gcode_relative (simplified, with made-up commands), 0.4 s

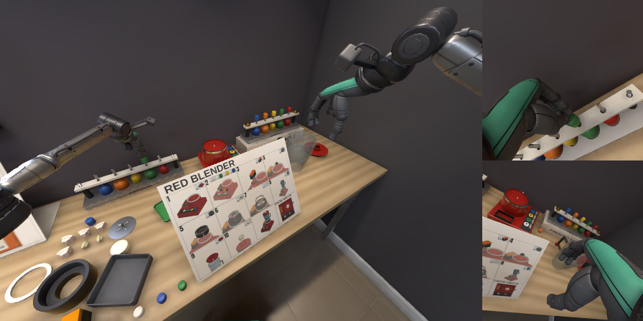R 493 -220 368, -1 1 -100, 97 26 0, 63, tips 15 7 125, 24 85 125, 6 85 125, -10 40 66, -22 39 59. L 669 433 151, 3 -1 -100, -85 -53 -2, 0, tips 15 -43 123, 24 -51 126, 6 -49 124, -10 -42 58, -21 -41 52. Base. Head 0 36. Camera 106 -2 570, 78 0 -63, 0 -100 0

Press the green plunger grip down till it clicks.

T1 G91 G1 X0.0 Y0.0 Z0.0 A0.0 B0.0 C0.0 S62.9
T2 G91 G1 X0.1 Y-0.4 Z4.3
T2 M100 (thumb) -0.6 3.3 1.1
T2 M100 (index) 0.9 -2.2 1.0
T2 M100 (middle) 0.0 -1.0 1.0
T2 M100 (little) -0.6 0.1 1.2
